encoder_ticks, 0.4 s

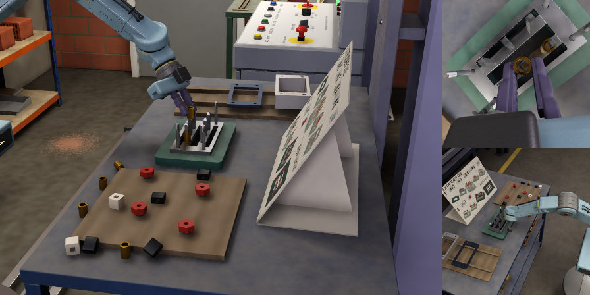R joints -37 48 -31 86 -30 28 64, 719 125 97, 56 -34 -75, -51 -86 1, 16. Torso joints 503. Base. Camera 1021 -1163 615, -16 89 -43, 98 17 0
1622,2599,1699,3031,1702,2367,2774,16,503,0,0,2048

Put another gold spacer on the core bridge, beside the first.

1613,2640,1684,3044,1715,2317,2817,0,503,0,0,2048
